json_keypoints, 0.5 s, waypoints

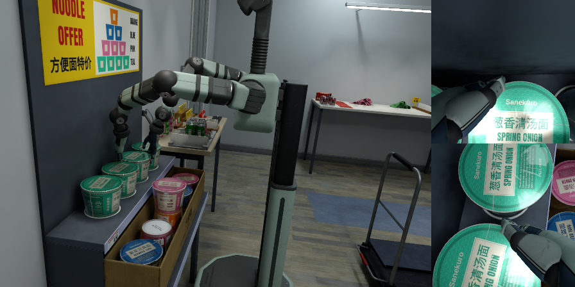R 535 82 317, 65 50 -58, -23 -60 -77, 23, tips 50 79 70, 27 110 91, 5 119 96, -18 110 93. L 557 110 326, -40 -72 -56, -54 -31 78, 23, tips 50 -78 71, 27 -110 91, 5 -118 96, -18 -113 91. Base. Camera 57 1338 773, 11 -95 -29, -99 -13 7
{"right": {"points": [457.2, 22.9, 386.8, 539.8, 95.3, 333.8, 529.7, 69.5, 300.6], "thumb": [50.4, 78.6, 70.3], "index": [26.6, 110.0, 90.9], "middle": [4.5, 118.8, 95.8], "ring": [-17.8, 110.1, 92.8]}, "left": {"points": [605.1, 196.4, 393.5, 545.6, 102.9, 342.8, 568.9, 116.1, 309.2], "thumb": [50.0, -78.4, 70.6], "index": [27.3, -109.7, 91.4], "middle": [5.2, -118.3, 95.6], "ring": [-17.8, -113.3, 90.9]}, "base": [0.0, 0.0, 0.000]}

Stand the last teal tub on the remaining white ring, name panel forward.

{"right": {"points": [451.5, 15.2, 385.8, 535.9, 92.3, 339.8, 523.5, 59.5, 296.2], "thumb": [56.7, 74.4, 72.5], "index": [28.4, 118.1, 83.8], "middle": [4.7, 127.9, 87.8], "ring": [-18.9, 119.4, 84.0]}, "left": {"points": [608.9, 198.8, 390.6, 544.1, 103.1, 347.4, 574.4, 119.7, 302.4], "thumb": [57.2, -74.3, 72.6], "index": [28.6, -118.8, 83.5], "middle": [4.3, -127.3, 87.9], "ring": [-19.4, -121.7, 81.6]}, "base": [0.1, 0.3, 0.000]}
